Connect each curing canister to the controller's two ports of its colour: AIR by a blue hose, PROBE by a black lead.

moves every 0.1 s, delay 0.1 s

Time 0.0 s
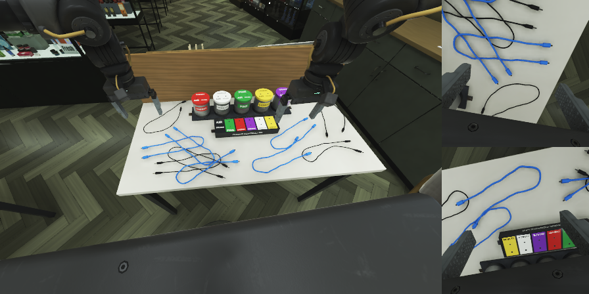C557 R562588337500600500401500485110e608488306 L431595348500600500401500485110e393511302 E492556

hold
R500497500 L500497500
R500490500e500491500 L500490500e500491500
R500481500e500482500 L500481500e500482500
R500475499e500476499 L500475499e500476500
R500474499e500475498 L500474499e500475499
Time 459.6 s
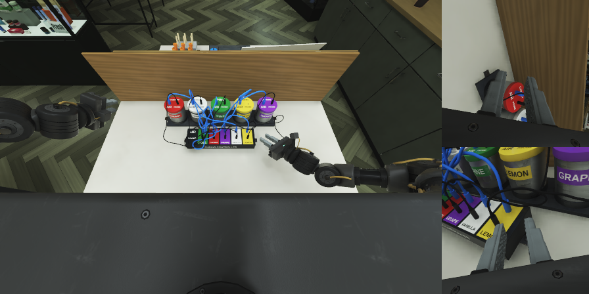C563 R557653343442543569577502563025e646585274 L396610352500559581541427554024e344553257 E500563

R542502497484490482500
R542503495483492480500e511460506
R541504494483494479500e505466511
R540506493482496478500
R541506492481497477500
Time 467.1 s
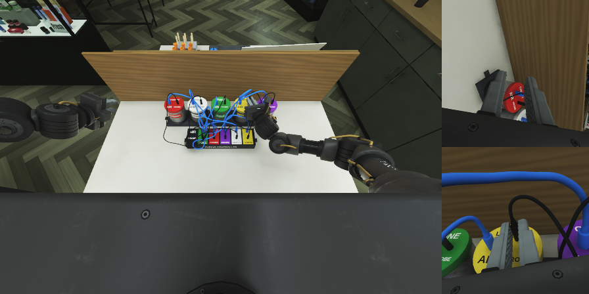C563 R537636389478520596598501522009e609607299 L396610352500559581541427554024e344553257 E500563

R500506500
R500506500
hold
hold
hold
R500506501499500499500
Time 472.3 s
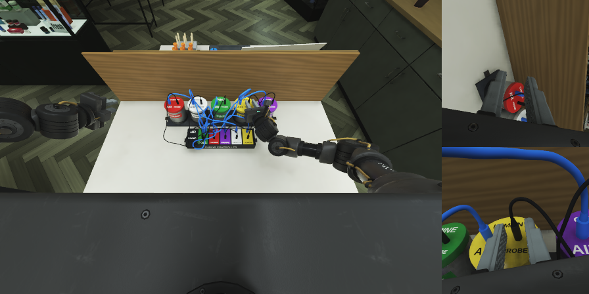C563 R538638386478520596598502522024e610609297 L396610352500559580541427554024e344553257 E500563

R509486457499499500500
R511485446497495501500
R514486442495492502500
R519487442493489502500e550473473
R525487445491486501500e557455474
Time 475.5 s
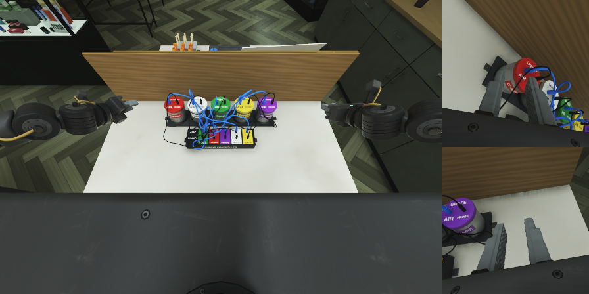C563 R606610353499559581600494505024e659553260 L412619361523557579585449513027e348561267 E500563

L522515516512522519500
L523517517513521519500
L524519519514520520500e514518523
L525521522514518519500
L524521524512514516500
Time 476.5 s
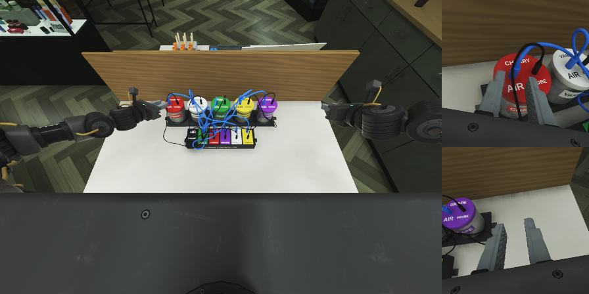C563 R606610353499559581600494505024e659553260 L431636380537547580591500458027e361577286 E500563

hold
hold
hold
L502503505
L505506510
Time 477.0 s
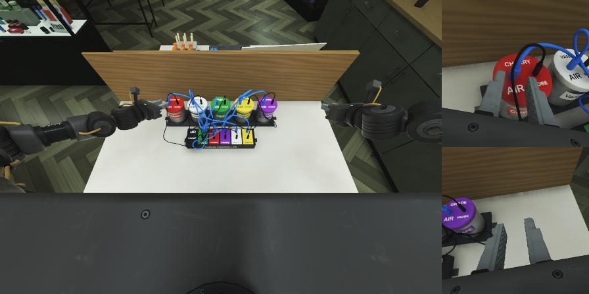C563 R606610353499559581600494505024e659553260 L432636381537547580591500458027e362577287 E500563

L507508513
L506507512
L504506510
L503504507
L502502505
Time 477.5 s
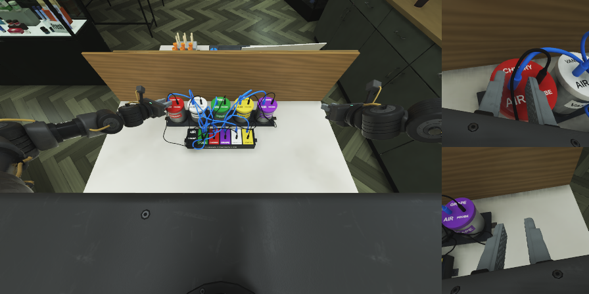C563 R606610353499559581600494505024e659553260 L434640387537547580591499458027e366580291 E500563

L501501503
hold
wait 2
L500500500500500500472
hold
hold
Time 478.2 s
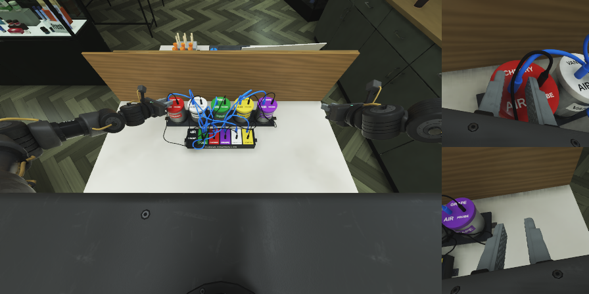C563 R606610353499559581600494505024e659553260 L435640388537547580591500458020e367580292 E500563

hold
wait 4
L500501500
L500503500
L500505500
L500508500499500501500
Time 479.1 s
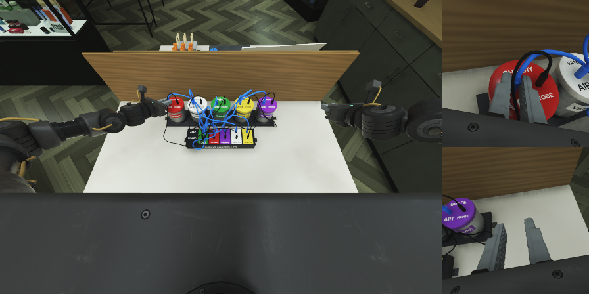C563 R606610354499559581600494505024e659553261 L435640388537546580591500458012e367581292 E500563

L500510500
L500512499
L500514499
L500516499497500501500
L500518499496500501500
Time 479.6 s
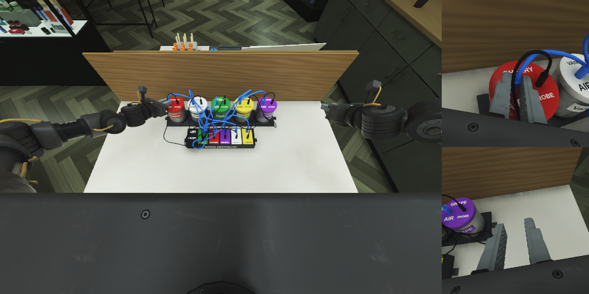C563 R606610354499559581600494505024e659553261 L435640389537545581591501458012e367582293 E500563

L500521499
L500523499495500501500
L500525499
L500527499494501502500
L500529499493501502500
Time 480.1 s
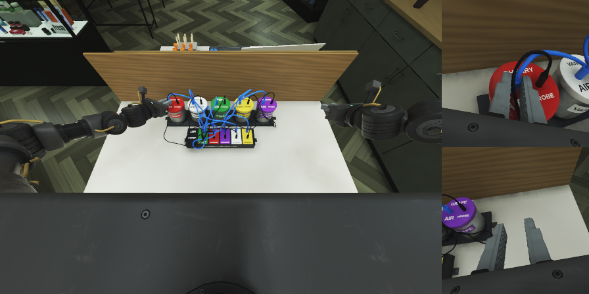C563 R606610354499559581600494505024e659553262 L434640389536544582591501459012e367583294 E500563

L499504504499500500500
hold
hold
hold
hold
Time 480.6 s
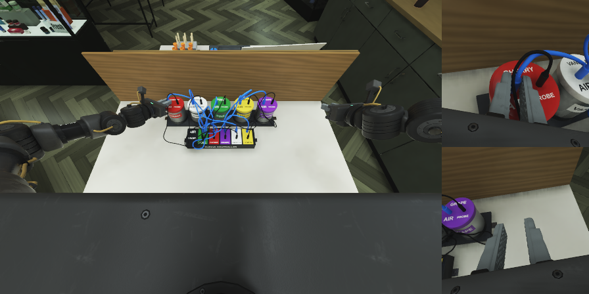C563 R606610354499559581600494505024e659553261 L435640388537544582591500459012e367582292 E500563

hold
L500501504
L499499504
hold
R500501501
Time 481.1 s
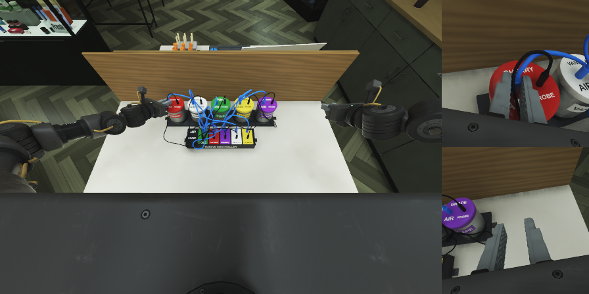C563 R606610354499559581600494505024e659553261 L435640388537545581591500459012e367582292 E500563

hold
hold
L500498504
L500497504
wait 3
L500500500500500500500
hold
hold
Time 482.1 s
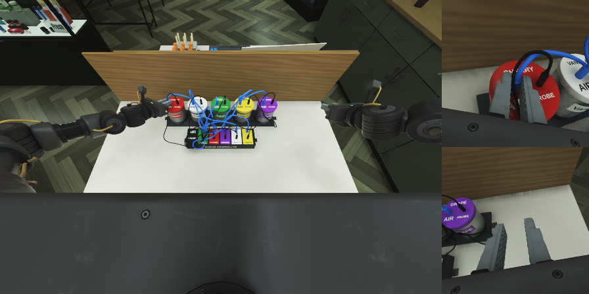C563 R606610353499559581600494505024e659553260 L435640388537545581591500458012e367582291 E500563

hold
L500500500500500500515
hold
hold
hold
hold
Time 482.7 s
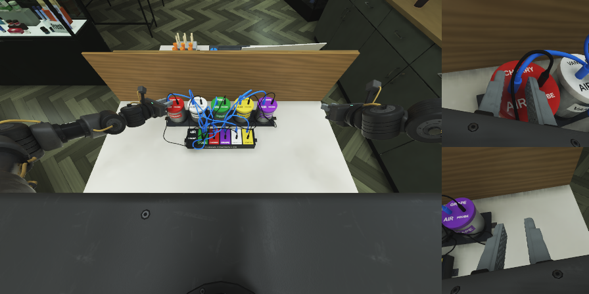C563 R606610354499559581600494505024e659553260 L435640388537545581591500459027e367582292 E500563

hold
L498495497501500500500
L495489494501499500500
L492484486
L489479478
L486474469
L483469464
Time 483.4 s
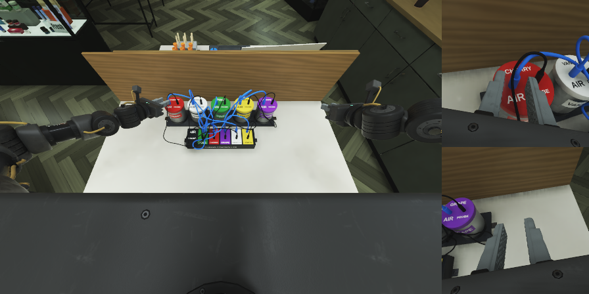C563 R606610353499559581600494505024e659553260 L431633381536545582591500459027e359576284 E500563

L482467461
L482467461
L484470464
L486474468
L489480476
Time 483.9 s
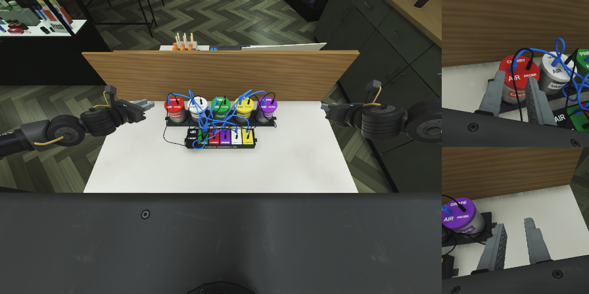C563 R606610354499559581600494505024e659553260 L423617362536545582591500460027e348564267 E500563

L492486484
L497493493
L499498498
hold
hold
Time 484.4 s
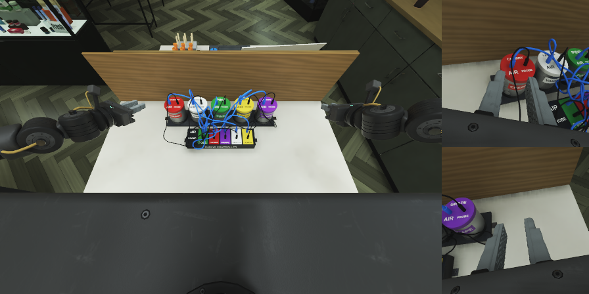C563 R606610353499559581600494505024e659553260 L420612356536545582591500459027e346561262 E500563

hold
hold
hold
hold
hold
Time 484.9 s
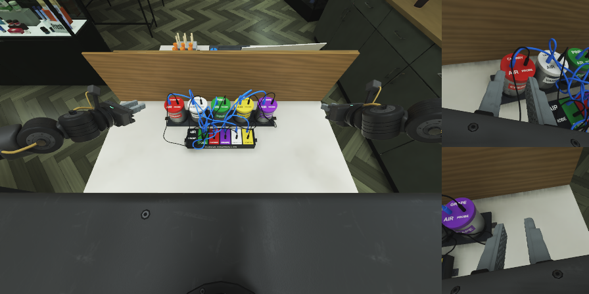C563 R606610354499559581600494505024e659553260 L420612356536545582591500459027e346561262 E500563

hold
hold
hold
hold
hold
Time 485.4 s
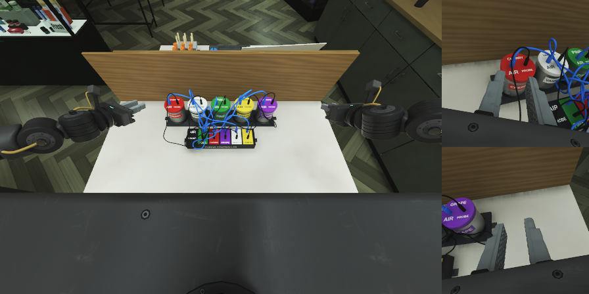C563 R606610354499559581600494505024e659553260 L420612356536545582591500459027e346561262 E500563

done
